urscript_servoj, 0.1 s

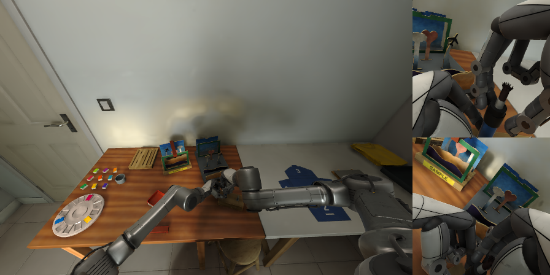R joints 37 60 -71 132 15 -73 80, 520 -196 121, 0 0 -100, 99 13 0, 25, tips 15 30 134, 26 71 135, 7 71 135, -11 43 71. L joints 28 13 -45 83 -134 35 -136, 522 -191 72, -20 -76 -62, -97 26 0, 4, tips 16 -36 134, 17 -65 135, 7 -47 78, -11 -44 70. Torso joints 792. Base. Camera 141 -19 726, 79 -16 -59, -19 -98 0
servoj([0.6442, 1.0425, -1.2314, 2.3044, 0.2688, -1.2794, 1.3957]) # right
rq_move(193) # right
set_thumb([0.015, 0.030, 0.134]) # right
set_index([0.026, 0.071, 0.135]) # right
set_middle([0.007, 0.071, 0.135]) # right
set_ring([-0.011, 0.043, 0.071]) # right
servoj([0.4922, 0.2188, -0.7841, 1.4532, -2.3344, 0.6050, -2.3700]) # left
rq_move(245) # left
set_thumb([0.016, -0.036, 0.134]) # left
set_index([0.017, -0.065, 0.135]) # left
set_middle([0.007, -0.047, 0.078]) # left
set_ring([-0.011, -0.044, 0.070]) # left
set_torso([0.792])
set_base([0.000, 0.000, 0.0000])

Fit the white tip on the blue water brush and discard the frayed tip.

servoj([0.6370, 1.0382, -1.2339, 2.2982, 0.2577, -1.2751, 1.3965]) # right
rq_move(213) # right
set_thumb([0.016, 0.033, 0.134]) # right
set_index([0.026, 0.066, 0.135]) # right
set_middle([0.007, 0.066, 0.135]) # right
rq_move(255) # left
set_thumb([0.021, -0.077, 0.113]) # left
set_index([0.025, -0.025, 0.112]) # left
set_middle([0.007, -0.047, 0.075]) # left
set_ring([-0.011, -0.043, 0.067]) # left
set_base([0.000, 0.000, 0.0002])
